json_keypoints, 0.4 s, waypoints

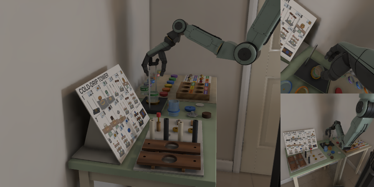R 491 -422 192, 4 5 -100, 84 -54 1, 50, tips 19 21 149, 31 91 150, 8 90 150, -14 48 80. Base. Camera 1053 879 529, -33 -89 -30, -94 35 -1
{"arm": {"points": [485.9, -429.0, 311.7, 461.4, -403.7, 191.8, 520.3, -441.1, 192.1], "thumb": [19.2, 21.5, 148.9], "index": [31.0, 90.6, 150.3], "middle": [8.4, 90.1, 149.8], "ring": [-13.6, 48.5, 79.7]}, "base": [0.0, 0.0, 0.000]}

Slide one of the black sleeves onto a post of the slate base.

{"arm": {"points": [463.3, -369.9, 371.9, 460.2, -339.9, 252.6, 499.0, -377.3, 254.4], "thumb": [19.3, 29.5, 148.5], "index": [31.0, 82.3, 150.3], "middle": [8.4, 82.0, 149.9], "ring": [-13.6, 48.0, 79.7]}, "base": [-0.1, 0.0, 0.000]}
